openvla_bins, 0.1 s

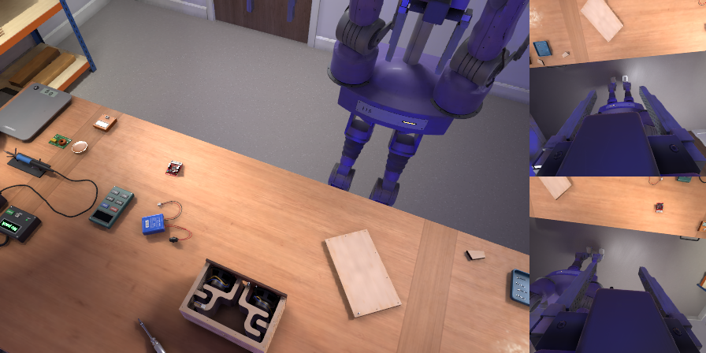R 12 -352 782, -1 57 82, -93 -32 21, 80. L 278 -215 685, 0 57 82, -92 -33 23, 80. Camera 1734, 0 -57 -82

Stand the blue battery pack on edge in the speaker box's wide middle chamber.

122 138 132 133 119 120 255 128 128 128 128 128 128 255
